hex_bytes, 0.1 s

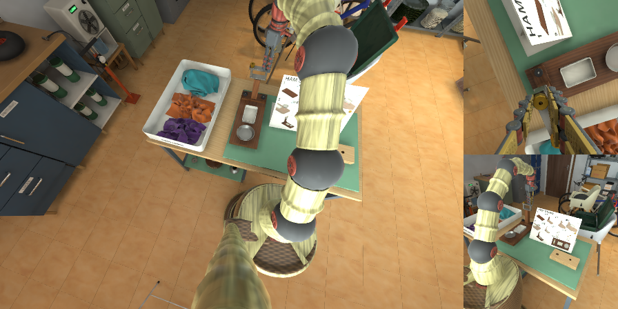R 188 577 708, 0 100 0, -55 0 -83, 24. Base. Camera 1672, 0 93 36, 100 0 0

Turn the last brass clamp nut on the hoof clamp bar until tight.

8008008008147EFA32D8C800800800
